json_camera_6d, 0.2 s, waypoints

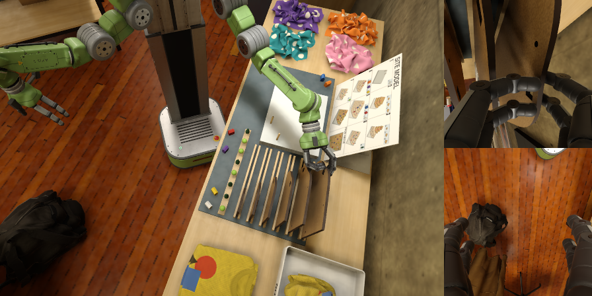R -637 -124 942, -2 43 90, 96 25 -10, 126, tips 18 -74 147, 18 74 147, -18 74 147, -18 -74 147. L 343 86 931, 21 97 12, 96 -18 -20, 0, tips 18 33 141, 18 17 120, -18 16 121, -18 33 147. Base. Camera 1028, 1 -43 -90
{"right": {"position": [-0.637, -0.124, 0.942], "rotation": [0.268, -0.870, 0.414, 0.963, 0.249, -0.101], "gripper": 0.126, "thumb": [0.018, -0.074, 0.147], "index": [0.018, 0.074, 0.147], "middle": [-0.018, 0.074, 0.147], "ring": [-0.018, -0.074, 0.147]}, "left": {"position": [0.343, 0.086, 0.931], "rotation": [0.174, -0.160, 0.972, 0.963, -0.181, -0.202], "gripper": 0.000, "thumb": [0.018, 0.033, 0.141], "index": [0.018, 0.017, 0.120], "middle": [-0.018, 0.016, 0.121], "ring": [-0.018, 0.033, 0.147]}, "base": [0.000, 0.000, 0.000]}

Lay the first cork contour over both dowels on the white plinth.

{"right": {"position": [-0.637, -0.124, 0.942], "rotation": [0.269, -0.870, 0.414, 0.963, 0.249, -0.101], "gripper": 0.126, "thumb": [0.018, -0.074, 0.147], "index": [0.018, 0.074, 0.147], "middle": [-0.018, 0.074, 0.147], "ring": [-0.018, -0.074, 0.147]}, "left": {"position": [0.341, 0.092, 0.933], "rotation": [0.174, -0.151, 0.973, 0.962, -0.183, -0.201], "gripper": 0.000, "thumb": [0.018, 0.030, 0.139], "index": [0.018, 0.016, 0.121], "middle": [-0.018, 0.016, 0.121], "ring": [-0.018, 0.033, 0.147]}, "base": [0.000, 0.000, 0.000]}
